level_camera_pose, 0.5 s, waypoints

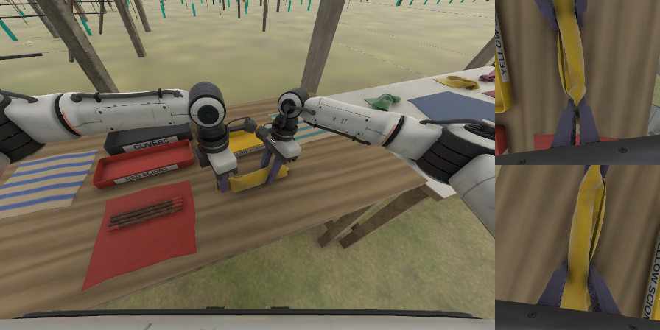R 64 453 348, -18 98 -10, -48 0 88, 34. L -72 410 276, 0 100 0, 48 0 -88, 7. Base. Head 0 49. Camera 469, 0 75 66, 100 0 0
R516613337482598490452500588034 L482602319500600500548500412007 B500500500 E500500

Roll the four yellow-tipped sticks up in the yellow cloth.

R516613337482598490452500588015 L482602319500600500548500412004
